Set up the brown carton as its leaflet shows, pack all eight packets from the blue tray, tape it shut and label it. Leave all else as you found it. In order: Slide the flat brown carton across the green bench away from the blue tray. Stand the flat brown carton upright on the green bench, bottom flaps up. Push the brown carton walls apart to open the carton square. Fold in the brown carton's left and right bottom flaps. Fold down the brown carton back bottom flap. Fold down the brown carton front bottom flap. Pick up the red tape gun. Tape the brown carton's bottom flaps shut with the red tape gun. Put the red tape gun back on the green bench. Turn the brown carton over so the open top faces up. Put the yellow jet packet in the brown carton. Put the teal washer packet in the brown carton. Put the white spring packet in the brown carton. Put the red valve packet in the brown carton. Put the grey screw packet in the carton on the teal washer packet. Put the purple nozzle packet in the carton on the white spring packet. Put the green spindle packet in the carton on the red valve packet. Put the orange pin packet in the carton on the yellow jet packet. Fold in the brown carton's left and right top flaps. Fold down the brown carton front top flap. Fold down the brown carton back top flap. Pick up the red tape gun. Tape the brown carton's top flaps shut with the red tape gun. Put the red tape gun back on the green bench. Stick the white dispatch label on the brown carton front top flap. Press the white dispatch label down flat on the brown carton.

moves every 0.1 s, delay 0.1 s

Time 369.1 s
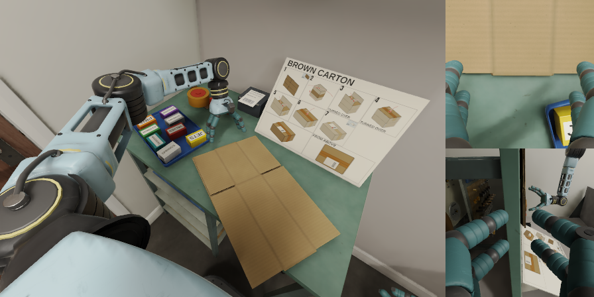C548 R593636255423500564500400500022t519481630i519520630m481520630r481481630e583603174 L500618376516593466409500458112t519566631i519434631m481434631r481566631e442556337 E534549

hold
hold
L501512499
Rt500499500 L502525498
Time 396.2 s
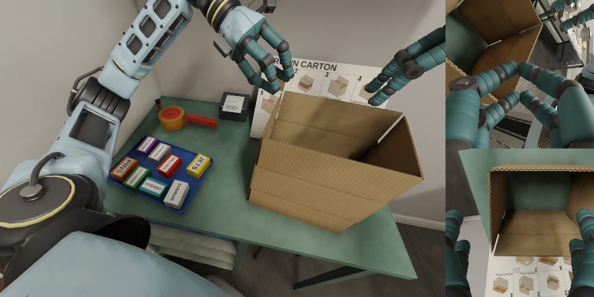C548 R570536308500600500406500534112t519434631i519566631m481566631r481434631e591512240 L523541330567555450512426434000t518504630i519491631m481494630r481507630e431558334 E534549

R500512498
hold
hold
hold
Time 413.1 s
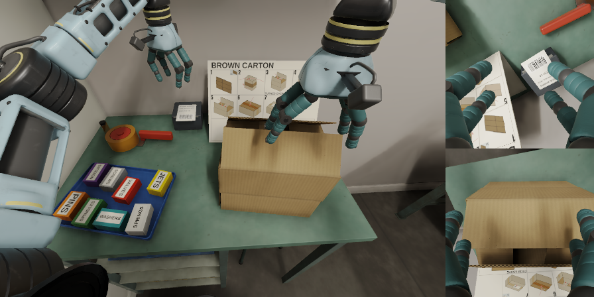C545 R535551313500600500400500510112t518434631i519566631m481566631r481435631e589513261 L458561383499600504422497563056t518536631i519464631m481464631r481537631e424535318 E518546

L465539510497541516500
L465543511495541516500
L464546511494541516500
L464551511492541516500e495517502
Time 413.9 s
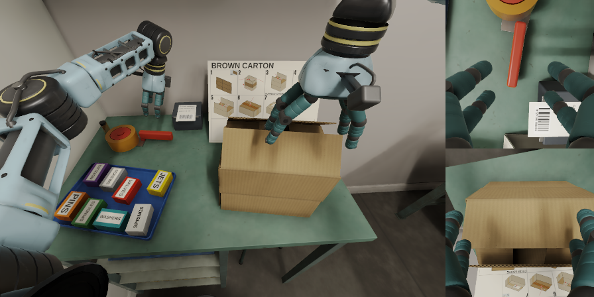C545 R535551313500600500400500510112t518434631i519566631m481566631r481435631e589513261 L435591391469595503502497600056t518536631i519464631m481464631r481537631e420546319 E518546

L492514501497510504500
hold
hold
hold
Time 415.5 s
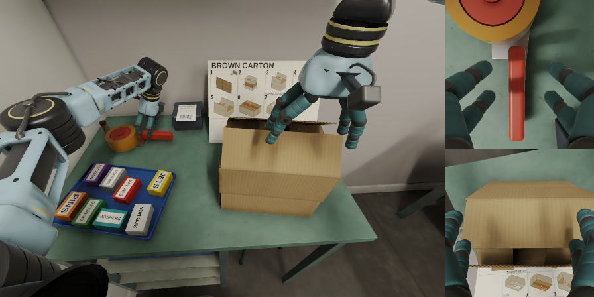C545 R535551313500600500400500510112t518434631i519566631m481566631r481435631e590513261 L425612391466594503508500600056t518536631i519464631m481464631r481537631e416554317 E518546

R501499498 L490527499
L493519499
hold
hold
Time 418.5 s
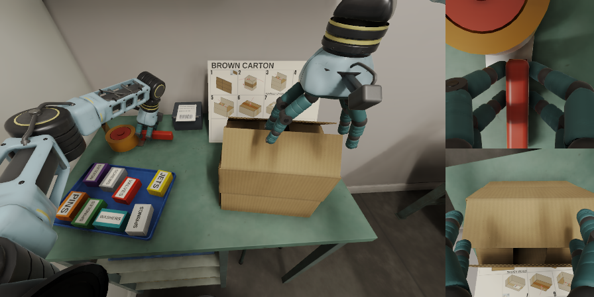C545 R535551313500600500400500510112t518434631i519566631m481566631r481435631e589513261 L422620390466594503508500600015t518513630i519482631m481483631r481514631e415557317 E518546

L500480498
Re499500501 L500460498e500483501
L501441499e500475500
L502430498
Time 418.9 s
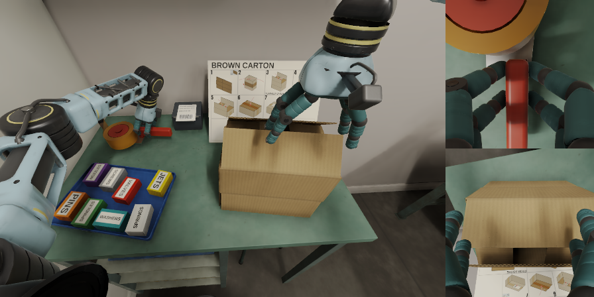C545 R535551313500600500400500510112t518434631i519566631m481566631r481435631e590513261 L422611390467594503508500600015t518513630i519482631m481483631r481514631e414553316 E518546

L501427497
L503427499501498500500
L510433504506494495500
L520437510513488490500
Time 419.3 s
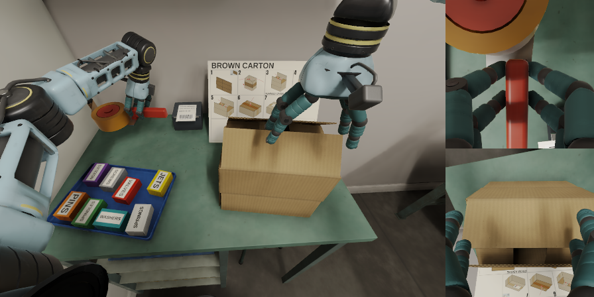C545 R535551313500600500400500510112t518434631i519566631m481566631r481435631e590513261 L423588391469595504506497600015t518513630i519482631m481483631r481513631e414545316 E518546

L528440515519483485500
L531441517522481482500
L529448515520482482500
L524457512516485485500
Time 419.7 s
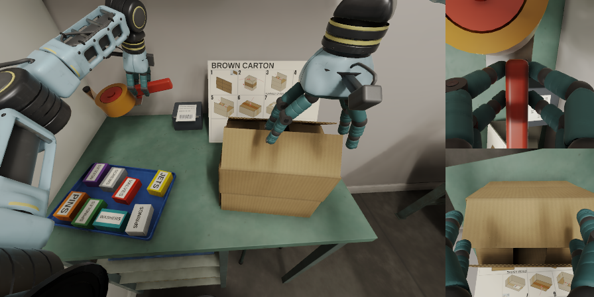C545 R535551313500600500400500510112t518434631i519566631m481566631r481435631e589513261 L432570397485597521484477596015t518513630i519482631m481483631r481514631e416539316 E518546

L516472507510490490500e506490500
Le504493499
L503494500502498499500
L501497498
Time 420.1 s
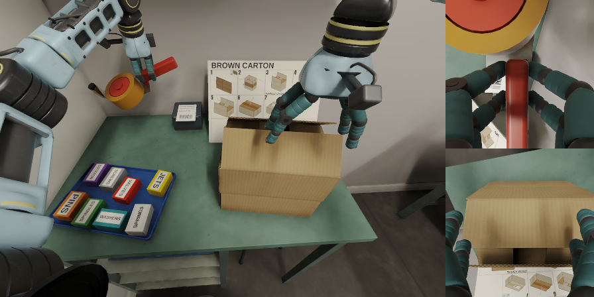C545 R535551313500600500400500510112t518434631i519566631m481566631r481435631e589513261 L436563400492596528473470592015t518513630i519482631m481483631r481514631e416537316 E518546

Lt500470481i500546465m500546466
hold
B499497502
B497490507
L501497497500500502500 B494479516
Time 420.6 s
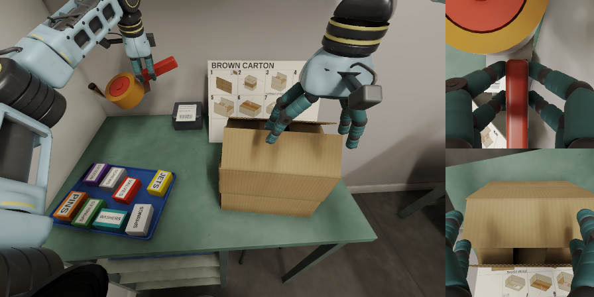C545 R535551313500600500400500510112t518434631i519566631m481566631r481435631e591513261 L436563400492595529473470592015t518513630i519482631m481483631r481513631e417537314 E518546

B490467524
B487457532
B485448538
B484441543
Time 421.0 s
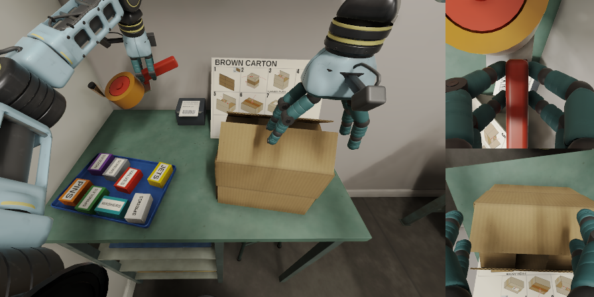C545 R536551312500600500400500510112t518434631i519566631m481566631r481435631e593513260 L437563399491595529473470592015t518513630i519482631m481483631r481514631e418537312 E518546

L501499498499500501500 B483436546
B482434548
L501499498 B482433549
B482435548
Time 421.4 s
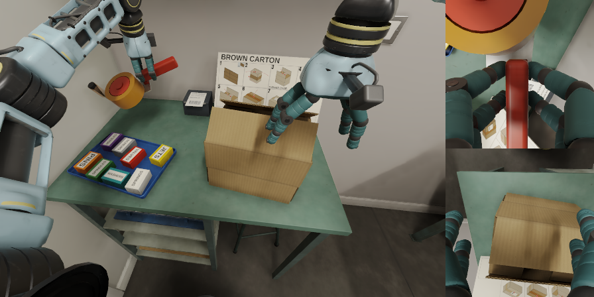C545 R535551313500600500400500510112t518434631i519566631m481566631r481435631e592513261 L436563400491595528474470592015t518513630i519482631m481483631r481513631e418537312 E518546

B483438546
B485444541
B487451536
B489461529
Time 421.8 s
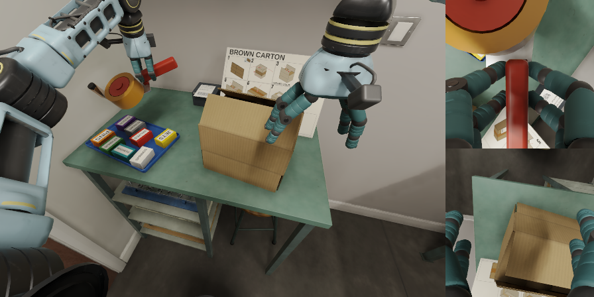C545 R535551313500600500400500510112t518434631i519566631m481566631r481435631e590513262 L436563400491595529473470592015t518513630i519482631m481483631r481513631e417537314 E518546

B491472522
B494483513
hold
hold
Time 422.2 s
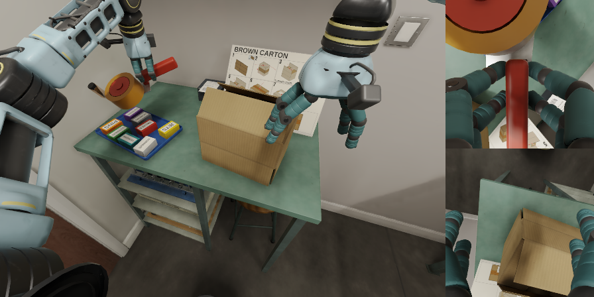C545 R535551313500600500400500510112t518434631i519566631m481566631r481435631e589513262 L436563400491595529473470592015t518513630i519482631m481483631r481514631e416537316 E518546

hold
hold
hold
hold
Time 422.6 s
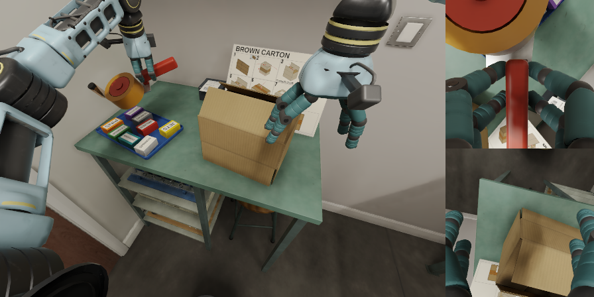C545 R535551313500600500400500510112t518434631i519566631m481566631r481435631e590513261 L436563400491596528473470592015t518513630i519482631m481483631r481513631e417537315 E518546

hold
hold
hold
hold
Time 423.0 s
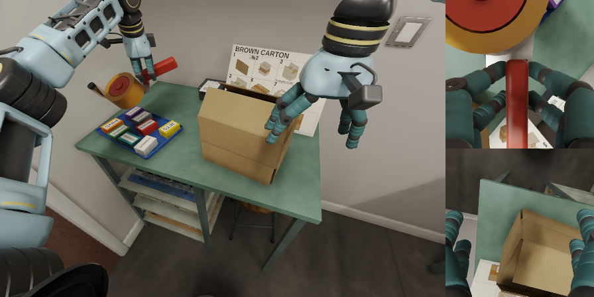C545 R535551313500600500400500510112t518434631i519566631m481566631r481435631e589513261 L436563400491595528473470592015t518513630i519482631m481483631r481513631e416537316 E518546

hold
R497493506504509503500t500502500i500497500m500497500r500502500 L507489498502498498500
R493485515507518505500t500503502i500495502m500495502r500504502 L512481499504495494500
R488478525511528508500t500508502i500488503m500488503r500511503 L520470501507492489500
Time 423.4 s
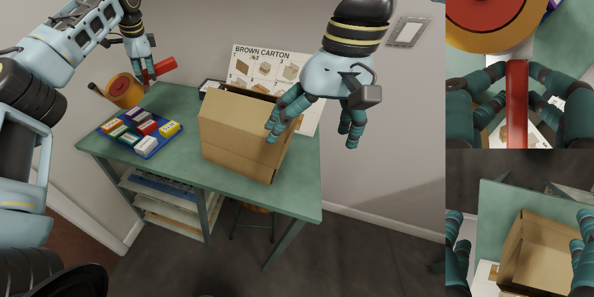C545 R534550314499600502401499514112t518435631i519565631m481564631r481436631e589512261 L437562400492595529472470591015t518513630i519482631m481483631r481513631e417536316 E518546

R485474530513534511500t500503501i500497501m500497501r500503501 L525462502508489486500
R483474533513537513500t500506501i500491502m500491502r500509502e485489500 L528457503510488484500
R483475534513539516500t500496498i500505498m500505498r500495498 L530455502510487483500t500470482i500546464m500546465
R483478535512539518500t500502500i500497500m500496500r500503500 L529454501511487482500
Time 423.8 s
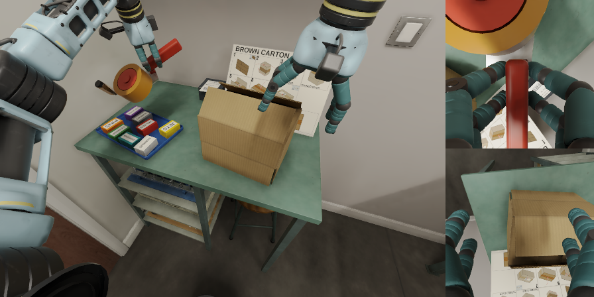C545 R529542324491598516414484548099t518441633i519557634m481556633r481443634e584509261 L445551401503592538456467584015t518513630i519482631m481483631r481513631e419533316 E518546

R482481535512538520500t500496499i500506498m500506498r500494498 L528453500510487480500
R483484535510538521500i500504498r500496498 L526454499510488479500
R483488535509537523500e491498503 L524454498509488478500
R484492534507536525500 L521455497508488478500
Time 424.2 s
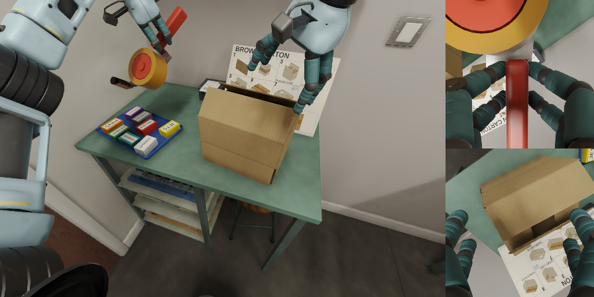C545 R523536337481592534447462576107t518438632i519561632m481561632r481439632e581508262 L454536403517585550438470572015t518513630i519482631m481483631r481513631e419530315 E518546

R483495534506535526500 L518457495507488478500
R484498534505534528500 L516459494507489477500e494495495
R484500534504534529500 L514460493507489476500e491497495
R484504533503533530500 L512463493506490476500e489500494
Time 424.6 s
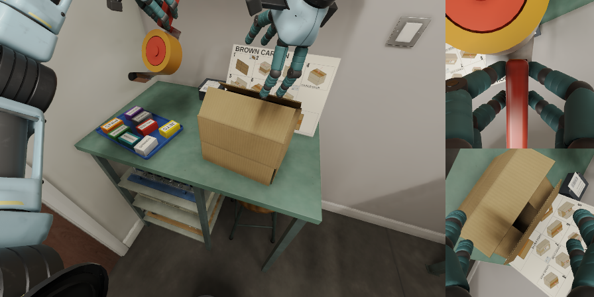C545 R517535349472583548493448585109t518437632i519562631m481562631r481437631e578508264 L460522402531574560422483561015t518513630i519482631m481483631r481513631e417528313 E518546

R483506533502532531500 L511467491505491475500e488504496
R483509533501530533500 L509470491504493475500e487507495
R483512533500529534500 L508473491503493474500e486509495
R484516533499528534500 L507475490503494474500
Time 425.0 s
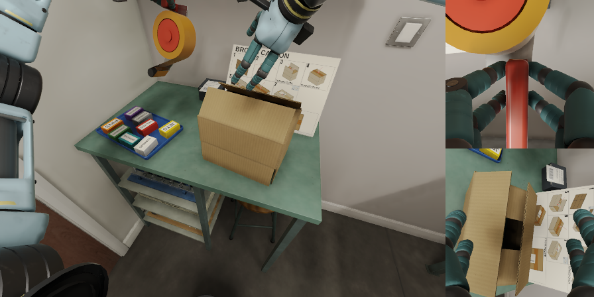C545 R511537361465572561541453579109t518437632i519563631m481562631r481437631e576511267 L463512401543560568414503552015t518513630i519482631m481483631r481513631e413530312 E518546

R484518533498528534500 L506477490502494474500
R484521532497527535500e482509513 L505478490502495474500
R484523531497526534500 L505480490502495475500
R487526525497521529500 L504483491502496479500
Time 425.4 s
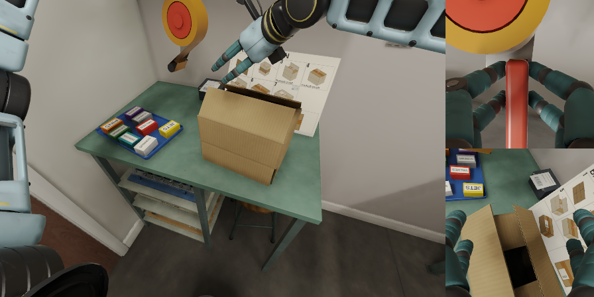C545 R506543373461559570576479561109t518437632i519563631m481562631r481437631e571513271 L465504398553543573415527546015t518513630i519482631m481483631r481513631e408534310 E518546

R490527518498515522500 L504487492502497483500
R495520509499509513500 L503492494501498489500
R498512503 L502495496
hold
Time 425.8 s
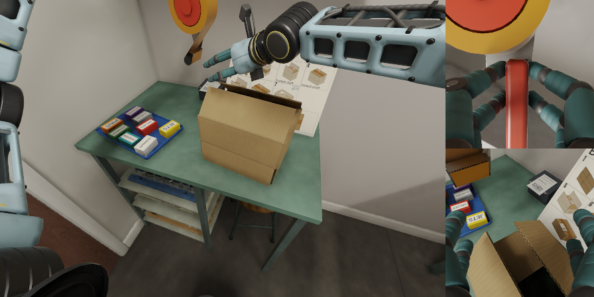C545 R503550379460552576588500547109t518437632i519563631m481562631r481437631e567515273 L467501397557532576420541543015t518513630i519482631m481483631r481513631e405536309 E518546

hold
R501499498501500500500 L501498497500501499500
R501499498
hold
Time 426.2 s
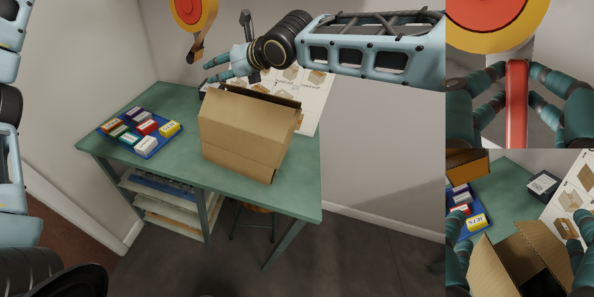C545 R502551379460551576589500546109t518437632i519563631m481562631r481437631e567515273 L467500397557532576420541544015t518513630i519482631m481483631r481513631e405536309 E518546

L500498498500500499500
Re503507504
R500500497e510517508
Re516528513
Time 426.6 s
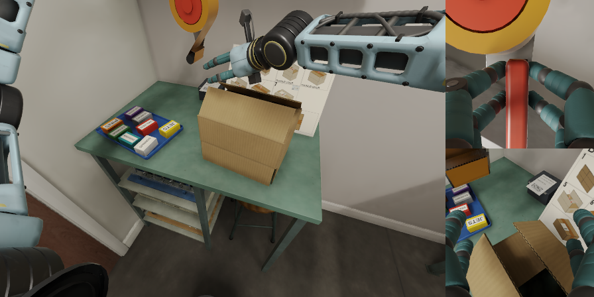C545 R502551379460551576589500546109t518437632i519563631m481562631r481437631e568516274 L466500397558531575420542544015t518513630i519482631m481483631r481513631e405536309 E518546

Re519538516
Re517544517
R502498499e513547516
Re507550516 L501498497
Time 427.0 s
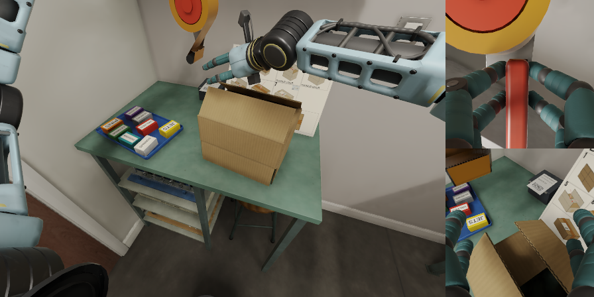C545 R502551379460551576588500547109t518437632i519563631m481562631r481437631e574528278 L466500397558531575420542544015t518513630i519482631m481483631r481513631e405536309 E518546

Re502553514
Re495553513
Re488554511
Re484549509
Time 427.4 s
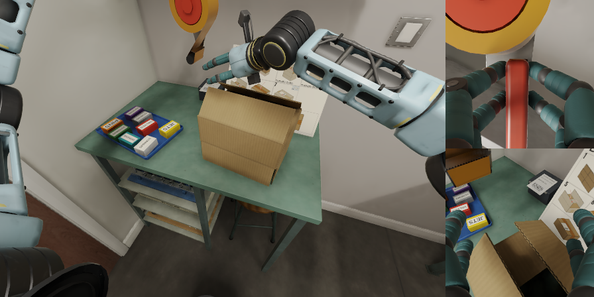C545 R502551379460551576588500547109t518437632i519563631m481562631r481437631e574545283 L466500397558531575420542544015t518513630i519482631m481483631r481513631e405536309 E518546

R502499498e485537505
Re489522503 Lt500471483i500546463
hold
hold
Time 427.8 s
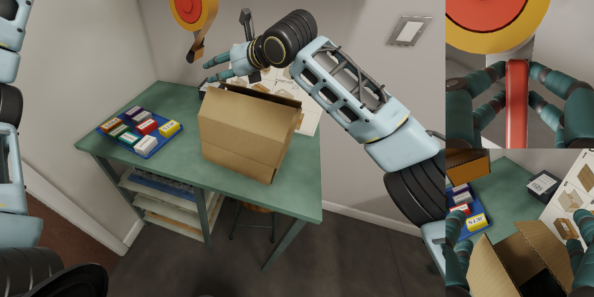C545 R503550379460551576589500546109t518437632i519563631m481562631r481437631e570554284 L466500397558531575420542544015t518513631i519482631m481483631r481513631e405536309 E518546

hold
hold
R501513499
R501525499t500501499i500499500r500501500
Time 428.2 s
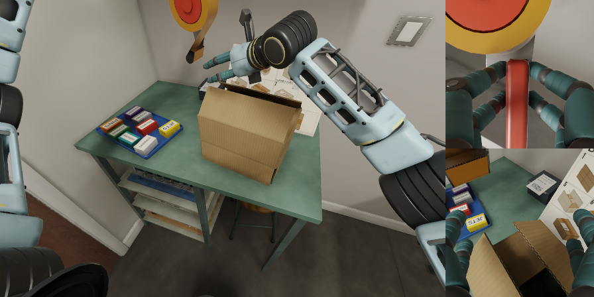C545 R503551379460551576589500546109t518437632i519563631m481562631r481437631e570555284 L467500397558531575420542544015t518513631i519483631m481483631r481513631e405536309 E518546

R501531499501501501500t500503501i500493502m500494502r500507502
R501526498502502501500t500503500i500496500m500496500r500505500
R501518497504504502500t500504500i500497500
R501511497506505502500t501500500m500501500r500500499
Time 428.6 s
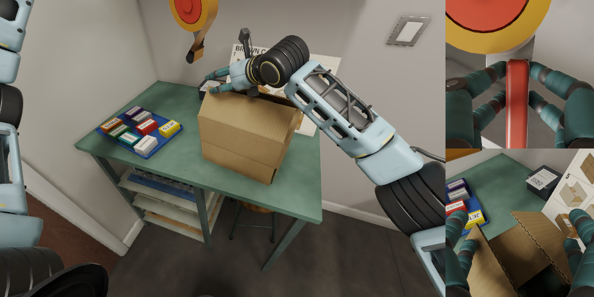C545 R503560380461549578590500545101t518441632i519558632m481558632r481442632e572561283 L467500397558531575420542544015t518513631i519483631m481483631r481513631e405536309 E518546

R501508496507507503500t500504501i500492502m500493502r500507502
R501508496508508504500m500493502
R501509496509510504500t500505500i500492501m500493501r500507501e502516496
R501510497510511504500t500504500i500494500m500493500r500507501e500517496
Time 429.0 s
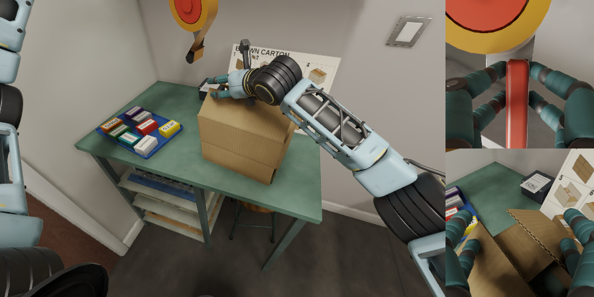C545 R503563379466541585593500537090t518445633i519551633m481553633r481447633e573566282 L466500397558531575420542544015t518513631i519483631m481483631r481513631e405536309 E518546

R501512497512512504500t500504500i500493500m500493500r500509500
R501513496513512504500t500506500i500492500m500491500r500511500
R500515496513509504500t500507500i500491500m500490500r500512500
R501515496514506504500t500508500i500490500m500488500r500513500
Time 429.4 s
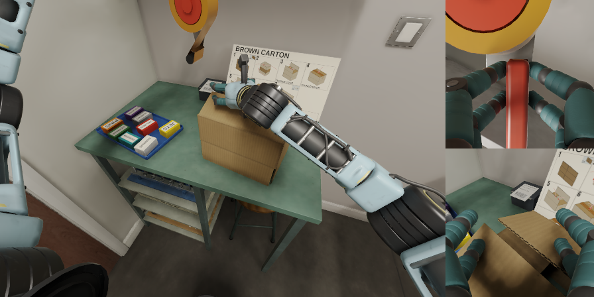C545 R503567379476528593597500525075t518452632i519543633m481547633r481453632e573573280 L467500397558531575420542544015t518513631i519483631m481483631r481513631e405536309 E518546

R501517496514503503500t500509499i500489498m500486499r500516499
R501519496513501503500t500510499i500488498m500484498r500518498
R501517497509500502500t500496499i500510499m500505498r500495499e495526489
R501513498i500514499m500509498r500491499e494520491
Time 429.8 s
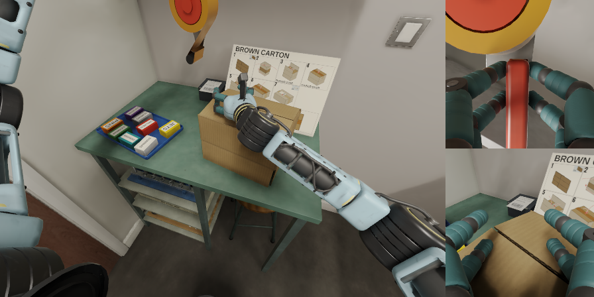C545 R503571378477513596597500523057t518460632i519533632m481539632r481462632e573582277 L467500397558531575420542544015t518513631i519483631m481483631r481513631e405536310 E518546

Rm500511498r500488498e494512495
Rm500511498r500489498
Rm500511499r500489499
Rm500511499r500489499
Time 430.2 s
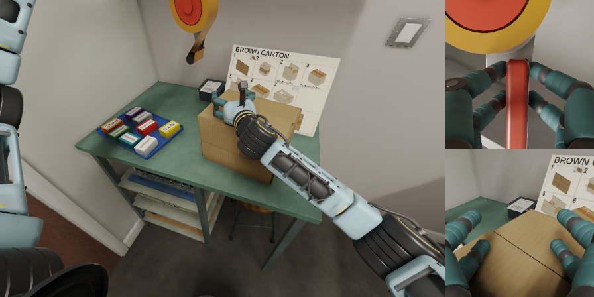C545 R503573378477511597597500523077t518453631i519546631m481544631r481456631e571586275 L467500397558531575420542544015t518513631i519483631m481483631r481513631e405537310 E518546

Rr500489499
Rm500510499r500489499
Rm500510499r500489498 L510499494500500500500
Rm500510499r500489498 L525500485501500502500
Rm500510499r500489498 L546502475503500505500
Rr500489498 L563502465504500507500e513492506
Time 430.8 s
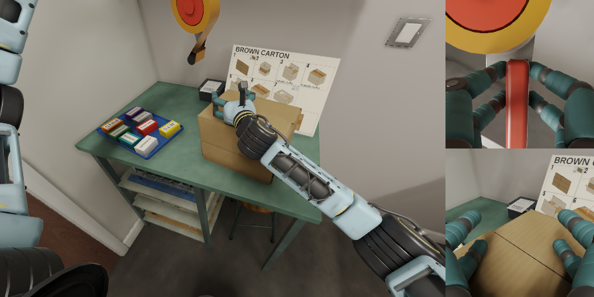C545 R503573378477511597597500523077t518453631i519547631m481547631r481454631e572586275 L471501395557531576420540544015t518513631i519483631m481483631r481513631e406536310 E518546

L574503459505500508500e520487508
Rr500490499 L578503456505500509500e527483510
L579504456505500509500e535481512
L580503456505500509500e543479512
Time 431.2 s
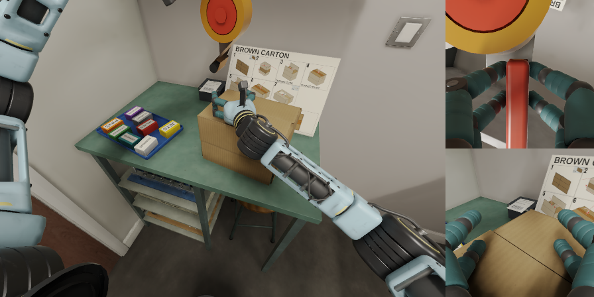C545 R503572378477511597597500523077t518453631i519547631m481547631r481452631e571586275 L494502383554533578416529545015t518513631i519483631m481483631r481513631e413531313 E518546

Rm500508499 L580503456505501509500e549478511
Rr500493499 L580503455505501509500e555477508
L579503455505501509500e560476504
Rm500507499r500494499 L579504456505501509500e565475498
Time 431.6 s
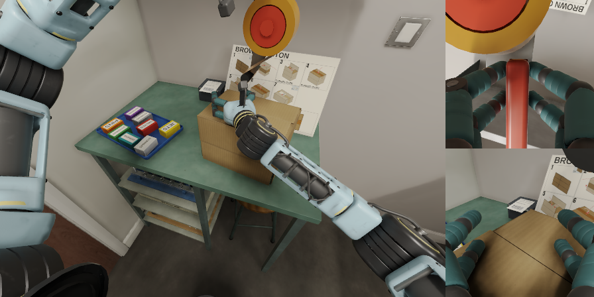C545 R503573378477511597597500523077t518453631i519547631m481548631r481451631e571586275 L519504369550534580413518547015t518513631i519483631m481483631r481513631e430524316 E518546

L579504456505500509500
L579504456505500509500
Rm500506499r500495499 L577509457505500509500
L572518459505501508500
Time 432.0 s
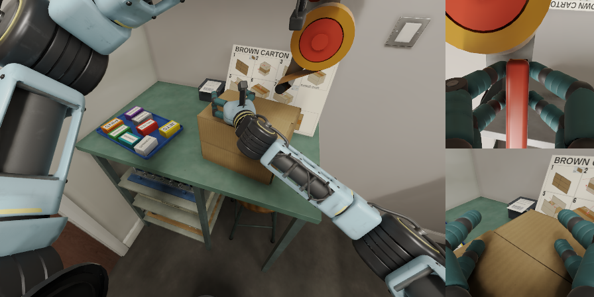C545 R503572378477511597597500523077t518453631i519547631m481548631r481451631e571586275 L545505355546535582412505547015t518513631i519483631m481483631r481514631e453516312 E518546

Rr500496500 L559531466504501507500
L541545476503501505500e535508493
L523555486502500503500
Rm500506500r500497500 L508561494
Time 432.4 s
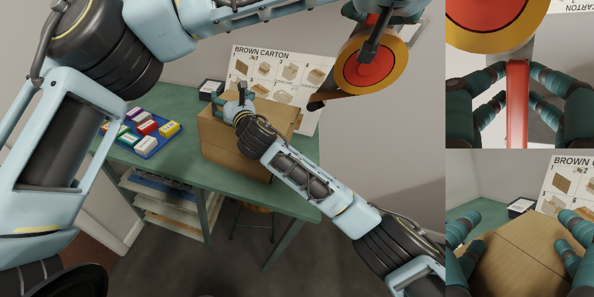C545 R503572378477511597597501523077t518453631i519547631m481548631r481451631e570586276 L563516345543534583412496548015t518513630i519482631m481483631r481514631e467518309 E518546

Rm500505500 L499562499
Rr500498499 L496562501
L492555503500501501500
L487543505e488514511
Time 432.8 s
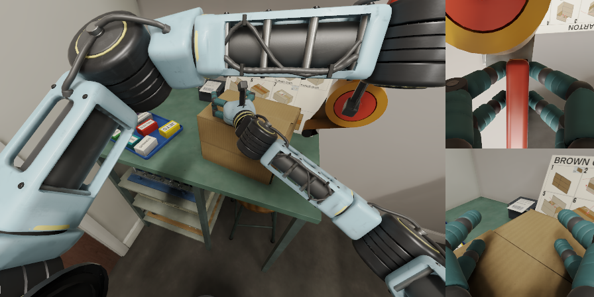C545 R503573378477511597597501523077t518453631i519547631m481548631r481452631e571586276 L564536344543534584412495547015t518513630i519483631m481483631r481514631e466526314 E518546

Rm500504499 L485528506502500505500e489506507
Rr500498500 L488514505505500510500
L493505503506500513500
Rm500503499r500499500 L496500502506500511500
